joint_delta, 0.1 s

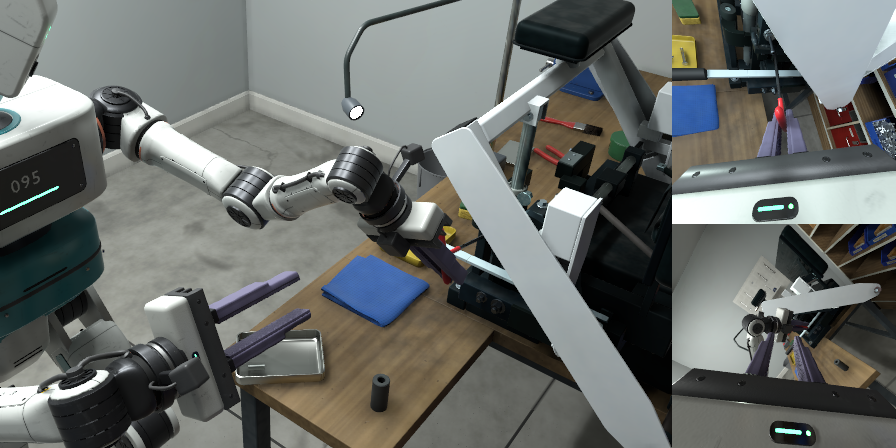R joints 76 12 -31 50 -66 72 1, 645 25 1084, 11 99 -7, 47 -11 -88, 36. L joints 75 8 -21 57 -11 -106 -92, 697 348 949, 40 52 -76, 91 -12 40, 10. Torso joints 216. Camera 1056 -463 1632, -48 67 -57, 80 60 4

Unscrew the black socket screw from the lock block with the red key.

L500502501501501498500490
